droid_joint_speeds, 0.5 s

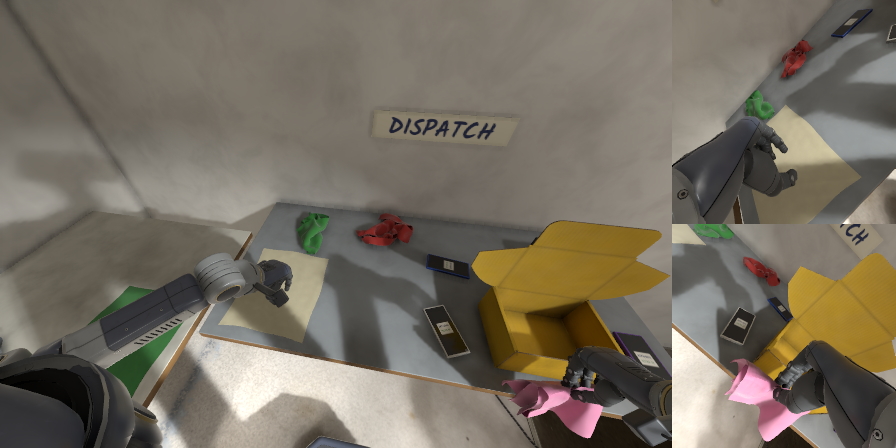R joints 88 16 -32 120 44 -108 -40, 323 -396 157, 0 1 -100, 99 15 0, 0, tips 14 34 125, 20 48 125, 4 50 125, -12 47 122, -28 49 109. L joints 78 61 -101 119 41 -62 32, 432 215 123, 0 0 -100, -97 26 0, 16, tips 15 -26 124, 15 -69 125, 7 -44 74, -10 -40 66, -21 -39 59. Torso joints 617. Base. Head 10 42. Camera 115 15 685, 73 13 -67, 17 -98 0

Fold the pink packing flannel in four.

[-0.05, 0.20, 0.10, -0.36, -0.06, 0.21, 0.04, 1.00, 0.000, 0.000, 0.000, 0.000, 0.000, 0.000, 0.000, 0.000, 0.000, 0.000, 0.000, 0.000, 0.000, 0.000, 0.000, 0.00, 0.00, 0.00, 0.00, 0.00, 0.00, 0.00, 0.84, 0.000, 0.000, 0.000, 0.000, 0.000, 0.000, 0.000, 0.000, 0.000, 0.000, 0.000, 0.000, 0.000, 0.000, 0.000, 0.000, 0.000, 0.000, 0.000, 0.00, 0.00]
